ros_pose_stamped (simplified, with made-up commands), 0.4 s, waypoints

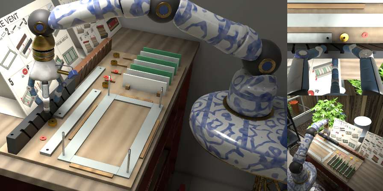R 650 209 70, 0 0 -100, 50 87 0, 43, tips 0 -35 147, 29 15 147, -18 10 147. Camera 147 1092 707, 19 -84 -51, -96 -28 9
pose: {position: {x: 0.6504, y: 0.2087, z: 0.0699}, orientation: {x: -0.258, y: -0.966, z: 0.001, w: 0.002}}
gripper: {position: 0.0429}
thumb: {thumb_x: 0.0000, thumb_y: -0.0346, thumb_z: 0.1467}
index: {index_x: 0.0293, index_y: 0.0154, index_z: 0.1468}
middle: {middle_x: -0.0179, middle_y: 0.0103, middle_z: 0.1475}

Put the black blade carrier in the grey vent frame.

pose: {position: {x: 0.6504, y: 0.2087, z: 0.0732}, orientation: {x: -0.258, y: -0.966, z: 0.001, w: 0.002}}
gripper: {position: 0.0270}
thumb: {thumb_x: 0.0000, thumb_y: -0.0306, thumb_z: 0.1459}
index: {index_x: 0.0216, index_y: 0.0184, index_z: 0.1448}
middle: {middle_x: -0.0072, middle_y: 0.0040, middle_z: 0.1433}
